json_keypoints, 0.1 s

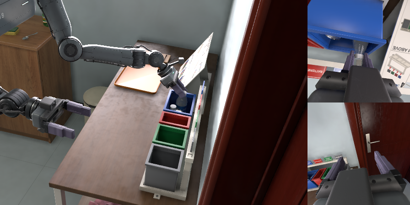R 438 -246 1169, 100 0 -4, 0 -100 0, 94. L 649 359 942, 71 4 -71, -6 100 0, 28. Base. Camera 800 -904 1797, -18 79 -59, 96 28 9
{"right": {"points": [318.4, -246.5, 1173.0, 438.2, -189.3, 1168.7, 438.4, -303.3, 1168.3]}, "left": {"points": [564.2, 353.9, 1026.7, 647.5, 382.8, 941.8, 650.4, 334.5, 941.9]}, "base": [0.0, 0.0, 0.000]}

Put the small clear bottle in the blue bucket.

{"right": {"points": [318.1, -246.5, 1172.8, 437.9, -189.3, 1168.5, 438.2, -303.3, 1168.1]}, "left": {"points": [563.3, 354.3, 1024.7, 646.0, 392.2, 939.8, 649.9, 325.9, 939.9]}, "base": [0.1, 0.0, 0.000]}
